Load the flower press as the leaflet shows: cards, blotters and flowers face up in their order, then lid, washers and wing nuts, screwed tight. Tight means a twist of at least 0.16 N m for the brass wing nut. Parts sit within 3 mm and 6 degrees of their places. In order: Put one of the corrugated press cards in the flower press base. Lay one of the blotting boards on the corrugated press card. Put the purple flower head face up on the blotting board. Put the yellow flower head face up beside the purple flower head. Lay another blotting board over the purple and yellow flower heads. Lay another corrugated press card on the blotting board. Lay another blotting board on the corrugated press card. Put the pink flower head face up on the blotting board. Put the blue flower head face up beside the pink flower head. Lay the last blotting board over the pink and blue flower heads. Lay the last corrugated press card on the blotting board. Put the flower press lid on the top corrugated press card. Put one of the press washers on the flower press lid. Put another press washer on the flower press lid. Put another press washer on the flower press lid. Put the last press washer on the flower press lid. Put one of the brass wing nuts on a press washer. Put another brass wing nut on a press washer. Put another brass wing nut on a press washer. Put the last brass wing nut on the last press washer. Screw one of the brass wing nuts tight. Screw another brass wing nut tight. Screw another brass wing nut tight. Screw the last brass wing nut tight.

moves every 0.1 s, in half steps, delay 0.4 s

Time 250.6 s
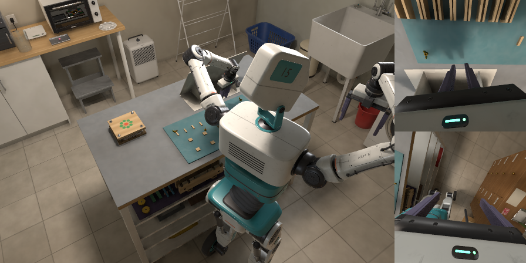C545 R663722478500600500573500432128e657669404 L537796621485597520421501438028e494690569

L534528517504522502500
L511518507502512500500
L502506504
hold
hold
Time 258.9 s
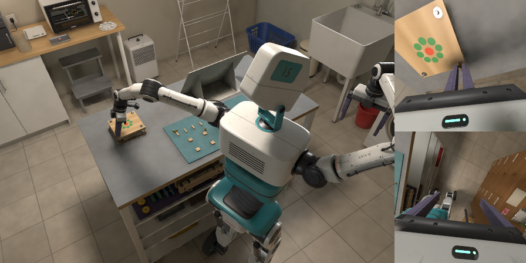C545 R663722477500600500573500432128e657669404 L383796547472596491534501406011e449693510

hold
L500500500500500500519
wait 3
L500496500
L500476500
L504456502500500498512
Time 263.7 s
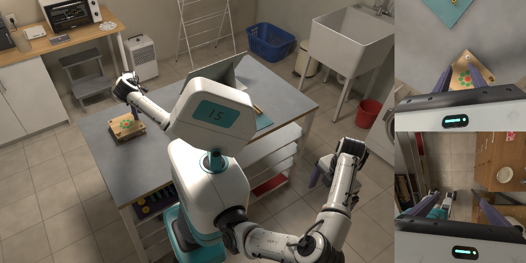C545 R604722390500600500538500408128e567669325 L410787573499600499487499401050e423690506

B487499512
R506502499 L508498503
hold
hold
hold
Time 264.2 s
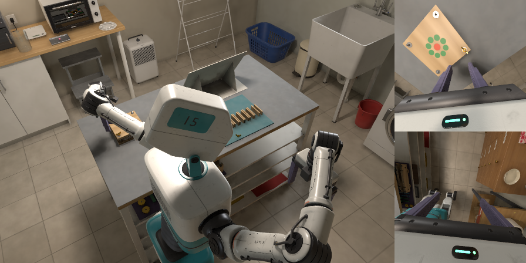C545 R588722396500600500550500413128e561669327 L371788551500600500500500400050e394690487

hold
hold
hold
R500500500
hold
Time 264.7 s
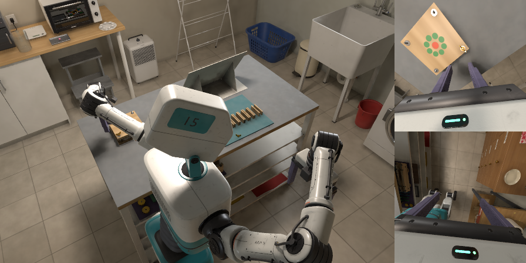C545 R588722396500600500550500414128e561669327 L372787551500600499500499400050e394690487

L502496500
R500500500 L506478501
L516462503500502500487
L555474507
L598498513500504500479
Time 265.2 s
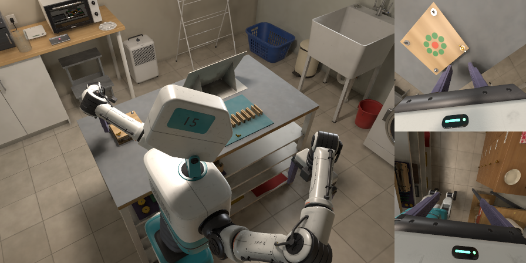C545 R588722396500600500550500414128e561669327 L372787551500600499500499400050e394690487

L620512515500504500500
L622514517500504500500e524478522
L622514517500504498500e525486528
L624514517500504498500e529488536
L624514517500504498500
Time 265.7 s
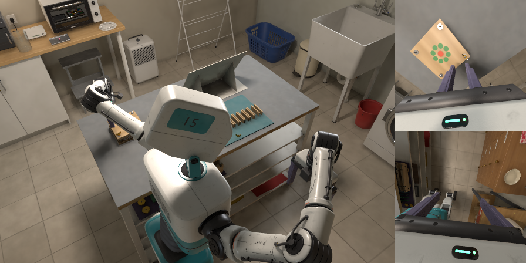C545 R588722395500600500550500414128e561669327 L384782553500600500498500400029e398684487

L624514517500504498500
L624514515500504498500
L624514517502504498500e537506551
L622514517502504498500e535512553
L618518518500506498500e539518557
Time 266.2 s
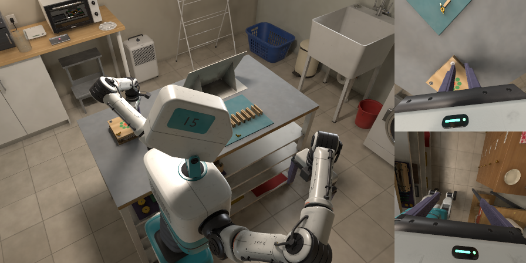C545 R588722396500600500550500414128e561669327 L417786558499600499494499400029e407679496

L594536514e535526555
L565554508e526534550
L533556505502502498500
L510548501
L500528500
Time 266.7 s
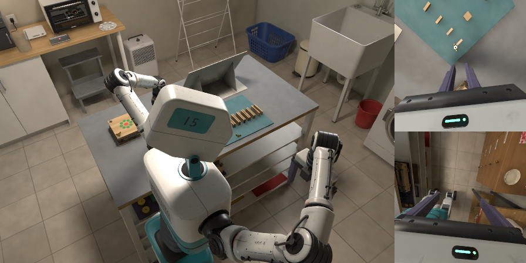C545 R588722396500600500550500414128e561669327 L450790563499600500490499401029e418680511

hold
hold
hold
hold
L500502500500500500494
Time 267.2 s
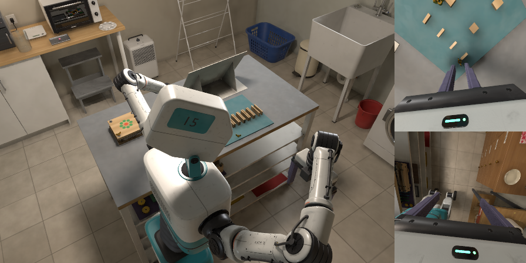C545 R588722396500600500550500414128e561669327 L459803564500600500489500401029e422687520

L500506500
L502510500
L502512500500498500500
L502512500500498500497
L500512500
L500510500
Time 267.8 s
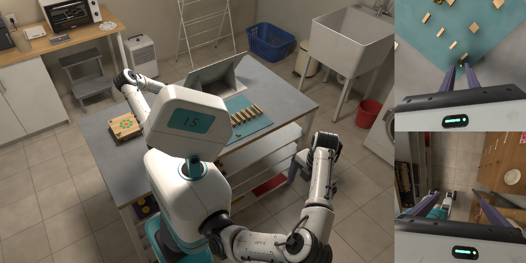C545 R588722396500600500550500414128e561669327 L459804564500600500489500401029e422687520

L500510500
L500512500
L500512500
L500512500
L500512500
